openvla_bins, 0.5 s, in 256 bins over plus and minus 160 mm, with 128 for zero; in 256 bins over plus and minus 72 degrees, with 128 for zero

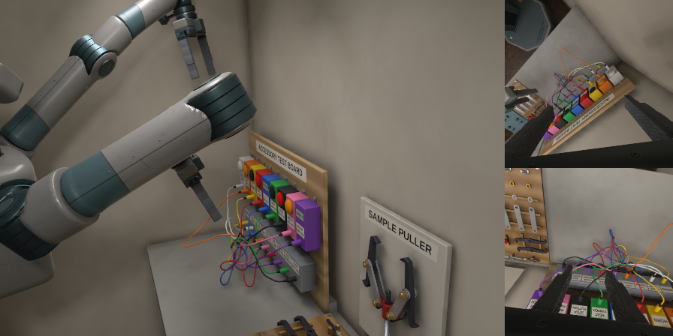R -106 117 1152, 46 80 38, -32 -25 92, 60. L -156 -304 1364, 28 94 21, 28 -29 92, 128. Base. Camera 1572, -6 -96 -28

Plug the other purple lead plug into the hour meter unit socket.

done
